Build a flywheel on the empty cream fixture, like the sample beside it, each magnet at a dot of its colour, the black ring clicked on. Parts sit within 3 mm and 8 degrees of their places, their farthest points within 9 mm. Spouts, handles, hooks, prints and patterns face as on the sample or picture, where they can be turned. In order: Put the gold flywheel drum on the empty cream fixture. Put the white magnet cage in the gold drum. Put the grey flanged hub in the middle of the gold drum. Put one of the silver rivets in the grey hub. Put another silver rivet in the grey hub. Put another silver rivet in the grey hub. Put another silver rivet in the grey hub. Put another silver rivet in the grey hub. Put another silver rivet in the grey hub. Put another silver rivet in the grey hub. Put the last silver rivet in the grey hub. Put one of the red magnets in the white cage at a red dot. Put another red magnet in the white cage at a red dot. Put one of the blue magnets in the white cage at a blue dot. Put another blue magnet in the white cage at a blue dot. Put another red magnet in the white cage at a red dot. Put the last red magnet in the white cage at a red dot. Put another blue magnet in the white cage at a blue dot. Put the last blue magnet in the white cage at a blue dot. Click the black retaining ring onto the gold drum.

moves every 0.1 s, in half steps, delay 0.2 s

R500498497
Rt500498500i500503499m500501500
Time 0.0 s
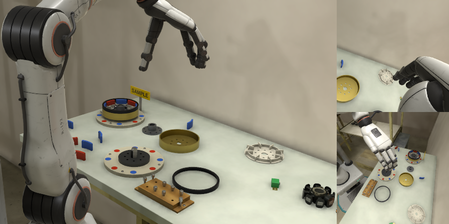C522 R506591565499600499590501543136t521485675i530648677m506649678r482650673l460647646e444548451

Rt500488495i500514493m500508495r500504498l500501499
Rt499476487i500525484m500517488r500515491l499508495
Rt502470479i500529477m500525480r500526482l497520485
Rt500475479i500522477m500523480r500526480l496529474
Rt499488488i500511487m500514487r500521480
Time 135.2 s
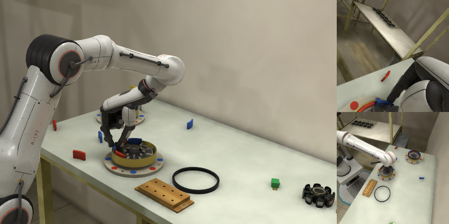C522 R465659573491600498404492526000t521552676i523579678m509564589r486561579l469560572e441570493

R484464512503496500500t500498500m500497506r500498506l501497504
R467468529504492499500i499502500m500498511r500495507l501497508
R448480546504488499500t500499500m500499505r500498508l500499505
R433492560507484499500i500501500m500500503l500499503
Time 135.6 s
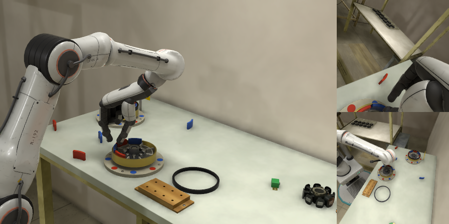C522 R464654574491600499403492525003t521549676i522583678m509563592r486560582l469558574e440570492

R428498566510482499500m500500503r500501505l500500502
R428498566510482499500m499502505r500500503l501500502
R427498565508482501500m499500503r500500503l501500502
R428498566508482501500m500500503l501500502
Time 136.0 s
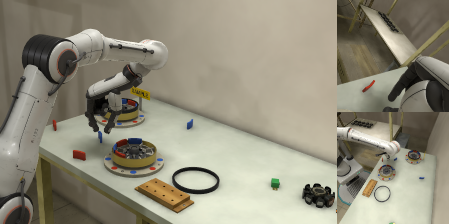C522 R449651589492600503401492511004t521549676i522585678m509562600r486558591l469556581e436572501

R428498566511482501500l500500502
R429498565511482501500m499500503l500500502
R429498565510482502500m500500502l500499502
R428498566511482504500
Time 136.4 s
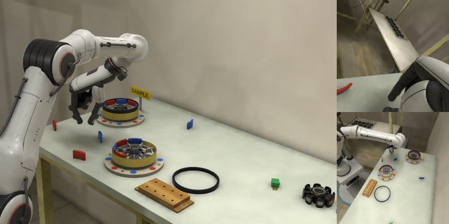C522 R434652604492599507400492497004t521549676i522585678m509562604r486558593l469556583e433578511

R428500566511484504500
R428504566511484504500
R432514565510482502500
R437524561510484502500
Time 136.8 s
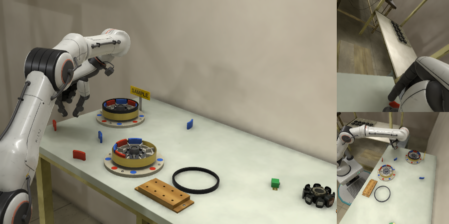C522 R420652617490599511401491485004t521548676i522585678m509562605r486558593l469555585e431585520

R452532548508488503500
R465532533508492503500
R483526517
R494516505503498500500
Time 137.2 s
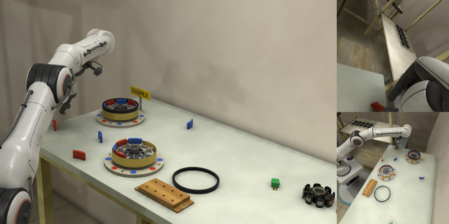C522 R407656630487598515404491473004t521548676i522585678m509562605r486558593l469555585e427599532

R500506500
hold
hold
R502504493
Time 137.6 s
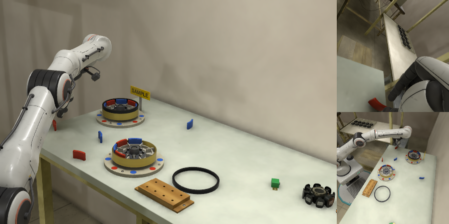C522 R404661632486598516405492471004t521548676i522585678m509562605r486558593l469555585e426602535

R504512489
R504518486
R504520486t500501500i500499500
R502520490t500503501i500497501
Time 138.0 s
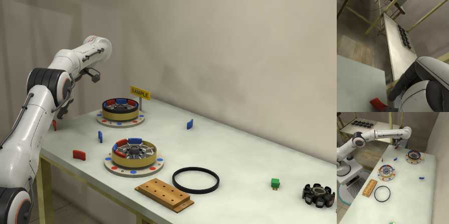C522 R404662632486598516405491471004t521548676i522585678m509562605r486558593l469555585e426601534

R502514496
R501506499t500504500i500495500
Rt500503499l501500499
Rt500507498i501492498m500500497r500500498l501501498
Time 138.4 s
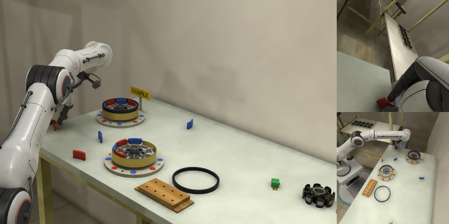C522 R405667630486598516405491471000t521551677i522583679m509562605r486558593l469555585e426599532

Rt500504500i501496500m499500500r500499501l501500500
Rt500501500i500498500m500500501
Rt501505498i501494498m500500499r500500499l500500499
Rt502510496i502489495m500500495r500500496l500500496
